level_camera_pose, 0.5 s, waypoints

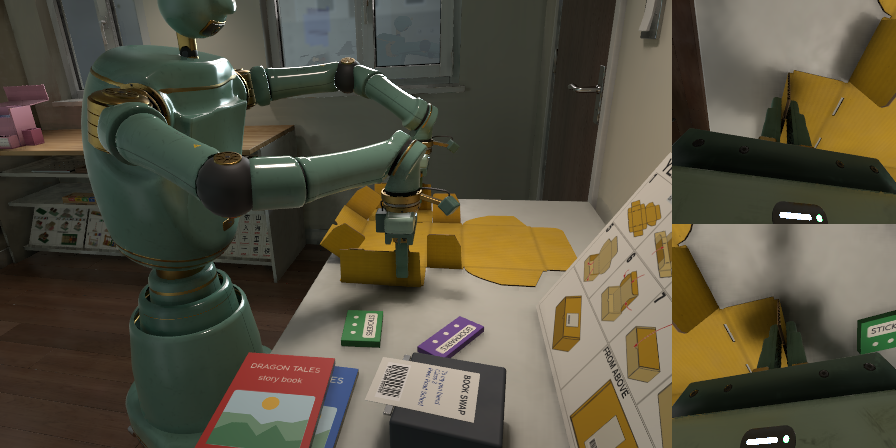R 97 401 768, 0 100 0, -23 0 -97, 9. L 190 400 1162, -2 100 0, -24 -1 -97, 9. Base. Camera 440, -2 37 93, 100 6 0
R524600442500600500477500403009 L547600541498600500476499403009 B500500500

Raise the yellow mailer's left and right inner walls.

R524601442500600500477500403000 L547600541498600500476499403000
